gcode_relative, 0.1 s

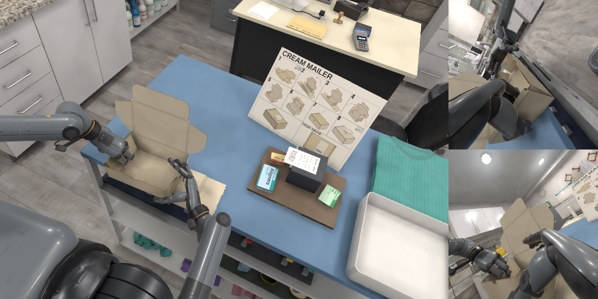R 487 -72 940, 7 99 -14, 93 -1 38, 96, tips 17 -17 119, 29 110 122, 6 111 122, -18 112 119. L 539 118 897, 34 0 -94, 8 100 3, 24, tips 16 -27 123, 25 -68 124, 6 -67 123, -13 -42 56. Base. Camera 15 -315 1767, 62 10 -78, 31 -94 12

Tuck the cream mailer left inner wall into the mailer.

T2 G91 G1 X0.0 Y-0.1 Z2.1 A-0.9 B0.3 C-0.2 S44.9
T2 M100 (thumb) -0.8 0.3 -0.9
T2 M100 (index) 0.4 -3.0 -0.7
T2 M100 (ring) -0.9 -1.1 3.5
